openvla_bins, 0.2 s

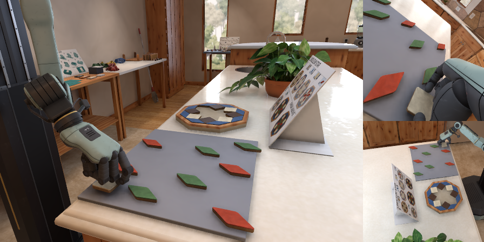R -187 155 607, 2 93 36, 92 12 -37, 29, tips 22 23 131, 22 89 133, 8 52 83, -14 49 73. Base. Camera 1297, -3 -93 -36

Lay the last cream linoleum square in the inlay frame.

134 113 135 128 128 128 30 128 129 127 128 128 128 128 129 127 128 128 127 128 128 128
